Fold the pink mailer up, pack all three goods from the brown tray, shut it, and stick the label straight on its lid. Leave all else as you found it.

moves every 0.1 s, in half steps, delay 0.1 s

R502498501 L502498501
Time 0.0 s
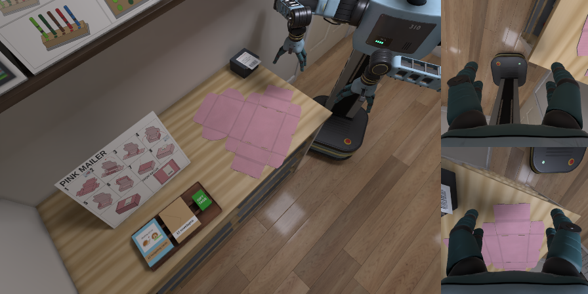C563 R566703461500600500590500455112t519434631i519566631m481566631r481434631e565674533 L626712405500600500411500545112t519566631i519434631m481434631r481566631e700666386

R502494501 L503494500
R502482501e500484500 L503484500e499484502
R504466501e498468499 L504466501e500468500
R504448501e498454496 L503448503e499454502
R504442501e498452496 L503442503e499450502
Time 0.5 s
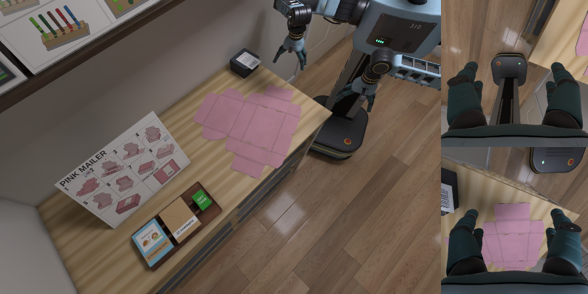C563 R565702461500600500589500455112t519434631i519566631m481566631r481434631e565672533 L626710405500600500411500545112t519566631i519434631m481434631r481566631e700664386

R502444501e498452496 L502444501e497450500
R502446501e498448499 L503446500e497448500
R503444500e500444500 L503444500e499446502
R504444501e500444500 L504446501e499448502
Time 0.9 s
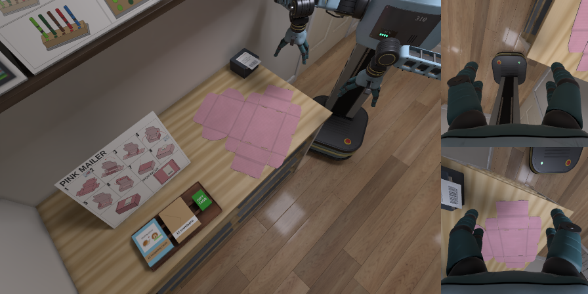C563 R565692461500600500589500455112t519434631i519566631m481566631r481434631e564664533 L626700405500600500411500545112t519566631i519434631m481434631r481566631e700655386

R504452501e500452500 L503454503e500452500
R504452501e500454500 L503454503e499454502
R502454501e500454500 L502454501e497456500
R502452501e500450500 L503452500e497452500
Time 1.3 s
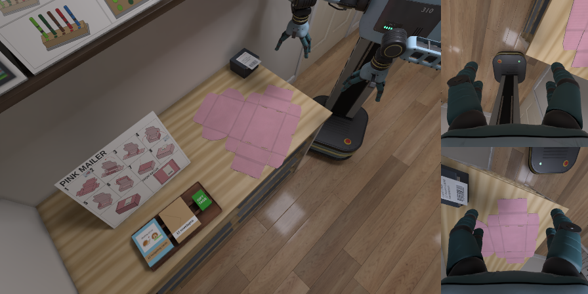C563 R566683461500600500589500455112t519434631i519566631m481566631r481434631e564655533 L626692405500600500411500545112t519566631i519434631m481434631r481566631e700647386

R502458501e502448504 L503458500e500454500
R504472501e500462503 L503472500e498466499
hold
hold
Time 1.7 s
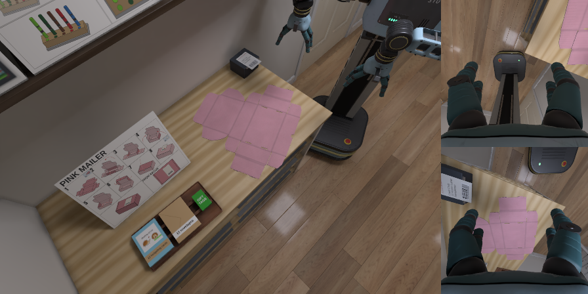C563 R565676461500600500589500455112t519434631i519566631m481566631r481434631e565647533 L626685405500600500411500545112t519566631i519434631m481434631r481566631e700639386

hold
L503498503
hold
hold
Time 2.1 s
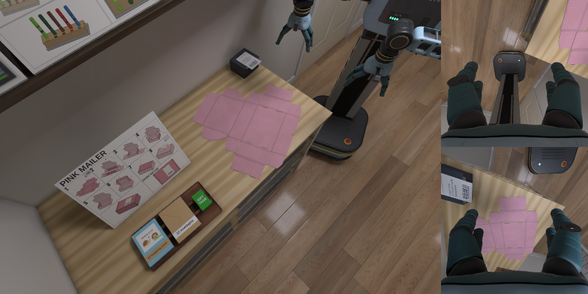C563 R565676461500600500589500455112t519434631i519566631m481566631r481434631e565646533 L626685405500600500411500545112t519566631i519434631m481434631r481566631e700639386

hold
B501503496
B503507491
B506512485
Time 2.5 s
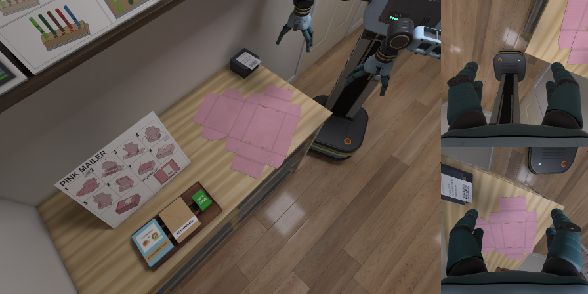C563 R566676461500600500589500455112t519434631i519566631m481566631r481434631e565646534 L626685405500600500411500545112t519566631i519434631m481434631r481566631e700639386

B509517479
B511522473
B513526467
B515530462
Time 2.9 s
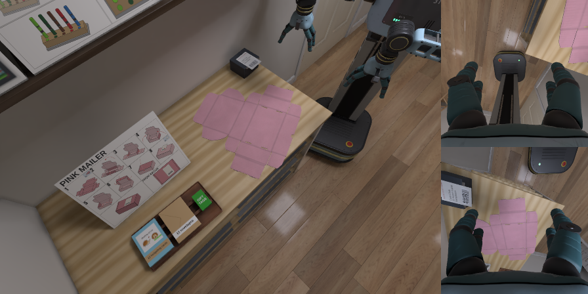C563 R568676462500600500587500451112t519434631i519566631m481566631r481434631e572646534 L626685404500600500413500549112t519566631i519434631m481434631r481566631e698639379

B518535456
B520539451
B522542446
B524545442
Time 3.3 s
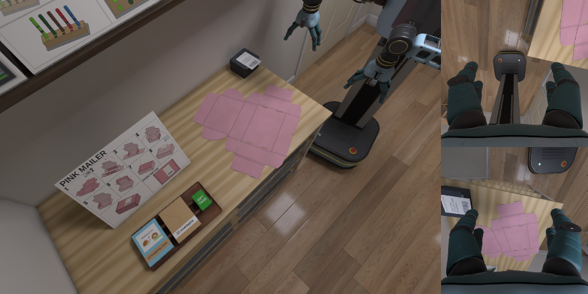C563 R575676465500600500580500440112t519434631i519566631m481566631r481434631e587646535 L625685399500600500420500560112t519566631i519434631m481434631r481566631e694639366

B527549438
B529553433
B530555429
B532558425
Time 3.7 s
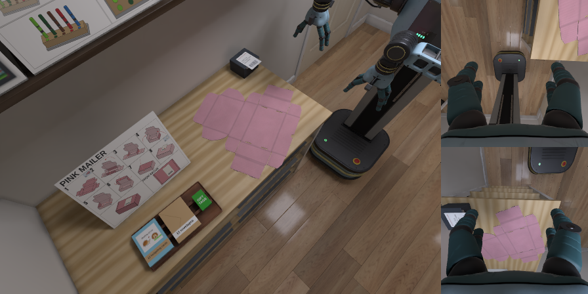C563 R585676465500600500568500427112t519434631i519566631m481566631r481434631e609646533 L622685392500600500432500573112t519566631i519434631m481434631r481566631e684639347

B533560423
B535562420
B536564418
B537566415
